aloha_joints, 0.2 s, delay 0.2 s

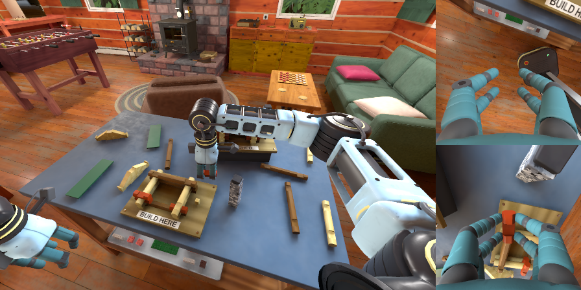R joints 82 40 -83 99 -96 94 85, 481 -147 118, 0 -1 -100, -89 45 0, 16, tips 19 -15 130, 19 17 131, -19 16 131, -19 -16 130. L joints 86 70 -84 128 -90 93 -54, 381 244 140, 0 0 -100, -37 -93 0, 31, tips 18 24 131, 19 -23 131, -19 -24 131, -19 24 131. Torso joints 664. Base. Head -23 42. Camera 131 -32 571, 68 -29 -67, -39 -92 0
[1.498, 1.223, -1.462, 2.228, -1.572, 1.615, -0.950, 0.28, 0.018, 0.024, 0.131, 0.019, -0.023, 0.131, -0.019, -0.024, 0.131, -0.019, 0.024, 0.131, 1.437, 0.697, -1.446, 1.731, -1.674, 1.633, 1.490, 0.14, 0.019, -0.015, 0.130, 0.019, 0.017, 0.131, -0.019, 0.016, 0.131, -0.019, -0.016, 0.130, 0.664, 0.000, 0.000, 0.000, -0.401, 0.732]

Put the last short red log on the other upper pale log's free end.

[1.497, 1.224, -1.462, 2.228, -1.571, 1.614, -0.951, 0.28, 0.018, 0.024, 0.131, 0.019, -0.024, 0.131, -0.019, -0.024, 0.131, -0.019, 0.025, 0.131, 1.401, 0.440, -1.471, 1.708, -1.726, 1.619, 1.927, 0.01, 0.019, -0.006, 0.127, 0.019, 0.002, 0.125, -0.019, 0.002, 0.125, -0.019, -0.002, 0.125, 0.664, 0.000, 0.000, 0.000, -0.400, 0.732]
